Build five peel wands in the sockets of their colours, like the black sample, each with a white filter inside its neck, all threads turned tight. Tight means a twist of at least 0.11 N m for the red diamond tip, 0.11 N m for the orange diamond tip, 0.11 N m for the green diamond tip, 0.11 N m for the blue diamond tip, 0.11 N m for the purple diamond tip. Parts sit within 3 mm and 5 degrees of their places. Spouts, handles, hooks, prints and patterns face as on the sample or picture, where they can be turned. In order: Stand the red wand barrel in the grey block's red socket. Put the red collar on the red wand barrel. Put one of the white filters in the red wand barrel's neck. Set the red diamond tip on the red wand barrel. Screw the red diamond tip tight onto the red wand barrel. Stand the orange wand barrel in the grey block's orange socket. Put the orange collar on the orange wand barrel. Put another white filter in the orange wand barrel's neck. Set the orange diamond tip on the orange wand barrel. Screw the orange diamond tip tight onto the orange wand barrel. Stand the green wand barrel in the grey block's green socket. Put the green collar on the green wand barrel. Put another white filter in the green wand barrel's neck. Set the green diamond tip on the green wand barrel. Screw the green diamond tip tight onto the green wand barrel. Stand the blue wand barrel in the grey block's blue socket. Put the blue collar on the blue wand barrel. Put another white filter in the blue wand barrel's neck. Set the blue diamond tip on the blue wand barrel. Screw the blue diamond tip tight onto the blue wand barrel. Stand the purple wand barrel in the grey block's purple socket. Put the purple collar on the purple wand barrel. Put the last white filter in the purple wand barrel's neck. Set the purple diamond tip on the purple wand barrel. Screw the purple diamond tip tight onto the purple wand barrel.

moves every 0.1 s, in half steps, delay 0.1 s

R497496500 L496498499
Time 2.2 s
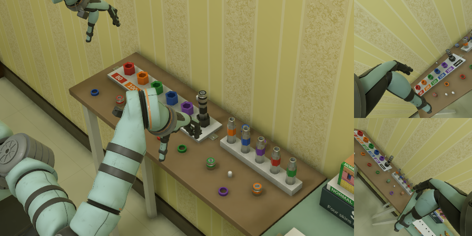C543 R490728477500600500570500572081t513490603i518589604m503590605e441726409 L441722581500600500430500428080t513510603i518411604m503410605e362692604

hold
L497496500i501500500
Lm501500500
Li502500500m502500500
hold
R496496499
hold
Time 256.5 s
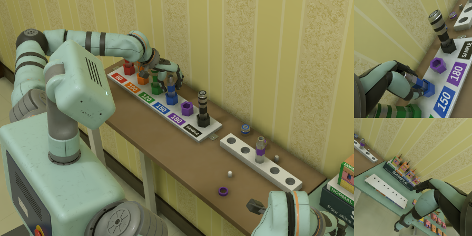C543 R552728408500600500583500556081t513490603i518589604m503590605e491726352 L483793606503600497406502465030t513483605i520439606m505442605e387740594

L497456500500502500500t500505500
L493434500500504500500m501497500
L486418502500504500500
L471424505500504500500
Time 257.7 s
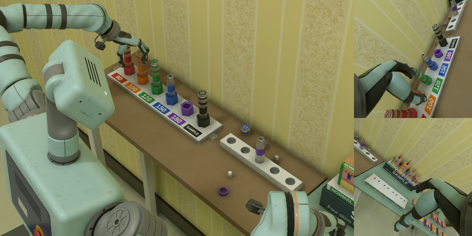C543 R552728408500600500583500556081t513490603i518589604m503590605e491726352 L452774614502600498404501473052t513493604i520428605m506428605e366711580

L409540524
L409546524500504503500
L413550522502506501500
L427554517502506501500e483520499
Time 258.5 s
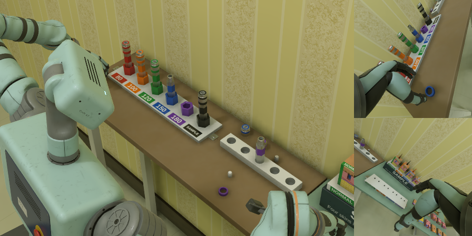C543 R552728408500600500583500556081t513490603i518589604m503590605e491726352 L420795623501600500402501480052t513493604i520428605m506428605e358711575

L497514498
L497506498
hold
hold
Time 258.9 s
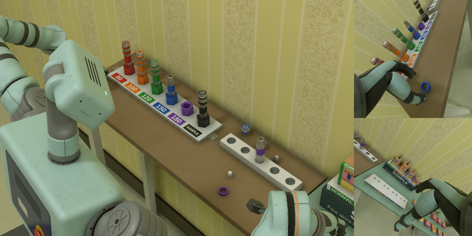C543 R552728408500600500583500556081t513490603i518589604m503590605e491726352 L419799623500600500402500480052t513493604i520428605m506428605e359713576

hold
L500510497t500496500i500503500m500503500
L501522496502500501500t500491500i500509500m500508500
L500526497t500487500i500512500m500512500
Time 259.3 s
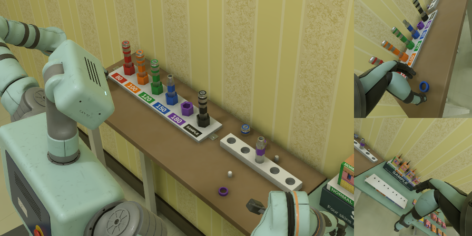C543 R552728408500600500583500556081t513490603i518589604m503590605e491726352 L419801623500600500402500480049t513492604i520429605m506430605e359713576

L500526497t500488500i500512500m500512500
L498520499t500490500i500511500m500511500
L498512499t500497500i500505500m500505500
L498504499t500497500i500504500m500504500
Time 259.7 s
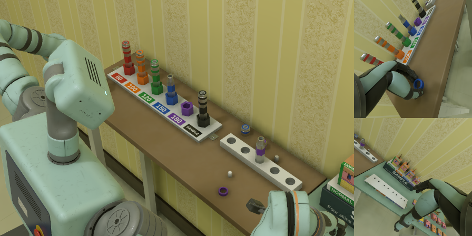C543 R552728408500600500583500556081t513490603i518589604m503590605e491726352 L419807623500600500402500480025t513480604i520442605m506442605e360716578

Lt500499499i500501499m500501499
L498500499t501494499i499503499m500503499
L498500499t501493498i499504499
Lt501492498m500503499
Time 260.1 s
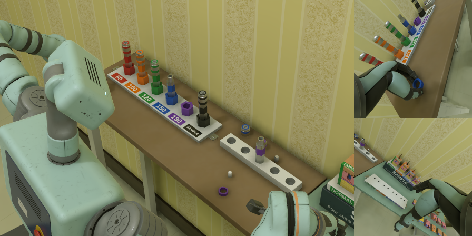C543 R552728407500600500583500556081t513490603i518589604m503590605e491726352 L420807623500600500402500480022t513479604i520444605m506445605e360717579

Li500505499
Lm499503499
hold
Li499504499
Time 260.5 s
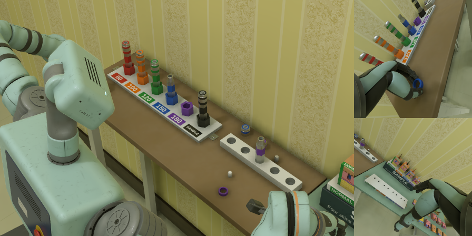C543 R552728408500600500583500556081t513490603i518589604m503590605e491726352 L420807623500600500402500480021t513478604i520445605m506445605e360717579

L497492498
L500486497
L510476490
L525466481
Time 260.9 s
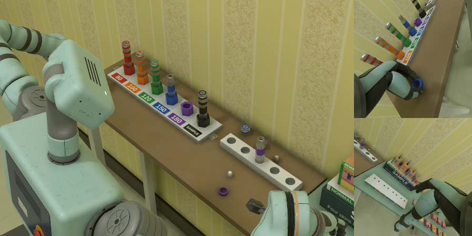C543 R552728408500600500583500556081t513490603i518589604m503590605e491726352 L420806623500600500402500480020t513478604i520444605m505445605e359716578

L543456470
L561448459
L574444456
L579444455
